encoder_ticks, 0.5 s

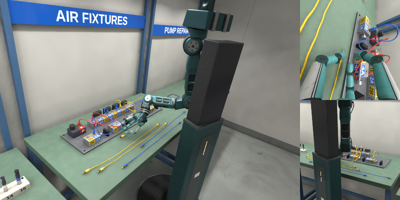R joints -47 -14 102 44 -84 11, 204 327 57, 19 78 -60, 91 9 40, 27, tips 0 -22 152, 19 11 152, -19 11 152. Torso joints 792. Base. Camera -656 835 730, 72 -56 -41, -57 -81 12
1517,1887,3214,2548,1094,2168,27,0,-22,152,19,11,152,-19,11,152,792,0,0,2048

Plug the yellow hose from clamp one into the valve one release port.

1511,1896,3182,2548,1114,2158,27,0,-21,152,19,11,152,-18,11,152,792,0,0,2048
